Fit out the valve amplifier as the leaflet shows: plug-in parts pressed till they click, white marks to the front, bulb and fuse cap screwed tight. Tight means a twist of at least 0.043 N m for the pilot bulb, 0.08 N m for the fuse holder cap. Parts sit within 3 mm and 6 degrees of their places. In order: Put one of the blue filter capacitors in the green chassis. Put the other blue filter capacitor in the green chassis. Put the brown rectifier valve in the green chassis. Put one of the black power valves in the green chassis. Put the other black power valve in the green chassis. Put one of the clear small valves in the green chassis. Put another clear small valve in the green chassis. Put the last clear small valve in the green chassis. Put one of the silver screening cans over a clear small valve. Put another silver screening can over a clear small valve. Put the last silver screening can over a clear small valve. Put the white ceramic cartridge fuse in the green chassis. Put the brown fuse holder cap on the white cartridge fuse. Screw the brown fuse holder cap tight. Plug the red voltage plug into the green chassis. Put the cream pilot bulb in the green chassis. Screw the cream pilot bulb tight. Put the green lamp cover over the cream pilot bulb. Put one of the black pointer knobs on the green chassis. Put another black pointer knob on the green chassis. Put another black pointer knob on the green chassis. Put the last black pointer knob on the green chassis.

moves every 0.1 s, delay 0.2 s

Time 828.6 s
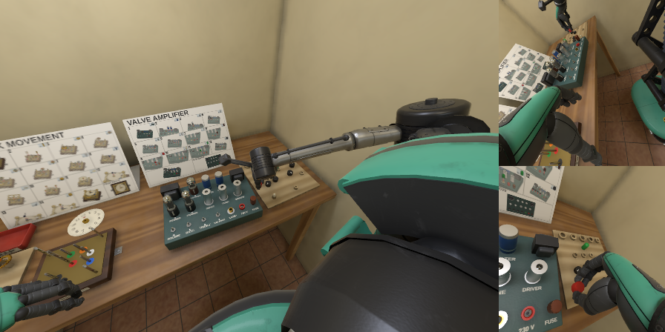C544 R514617345500600502521498598013t515533623i524561625m507560625r490543556l478542551e592544319 L411610251500600501438500422096t515512623i521394624m504394625r487393622l472396602e399541153 E463542

R478524482499497500500
R489525491
R496519497500499501500
R500509499
R500502499
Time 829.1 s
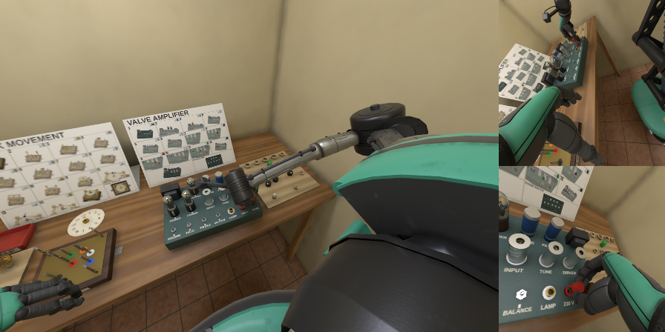C544 R501626334500600501515499599013t515533623i524561625m507560625r490543556l478542551e576550327 L411610251500600501438500422096t515512623i521394624m504394625r487393622l472396602e399541153 E463542

hold
hold
R500502500501500498500
R500505500502500497500
R500507500502500498500
R500508501
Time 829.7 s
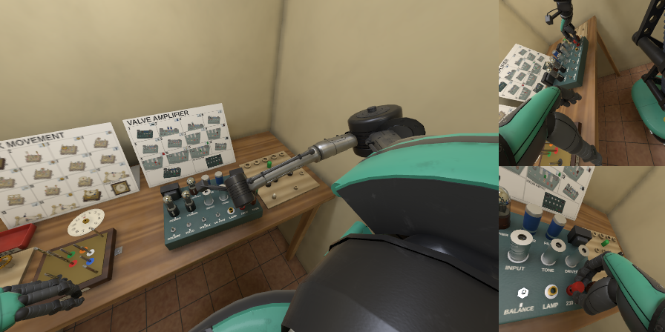C544 R501627334501600501515498599013t515533623i524561625m507560625r490543556l478542551e575552328 L411610251500600501438500422096t515512623i521394624m504394625r487393622l472396602e399541153 E463542

R500508500
R500509499
R500511500
R500512500
Rt505527489m498486493
